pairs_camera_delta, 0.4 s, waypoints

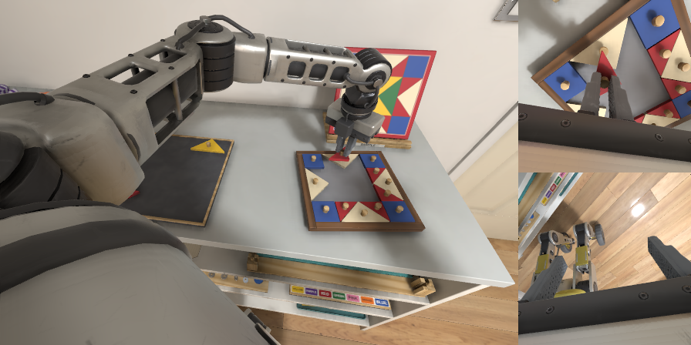R 377 189 81, 0 68 74, 78 46 -43, 110. L 221 -61 556, 10 61 79, 68 54 -50, 12. Base. Head 39 47. Camera 1246, 0 -68 -74

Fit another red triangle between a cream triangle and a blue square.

R: position x=+0 y=+0 z=+0 rotation rx=+0.0 ry=+0.0 rz=+0.1 | L: position x=+54 y=+4 z=+14 rotation rx=+0.4 ry=-2.1 rz=-2.6 grip=-12 | base forward=+0 left=+0 turn_left=+0.0 | head pan=-0.1 tilt=+0.0
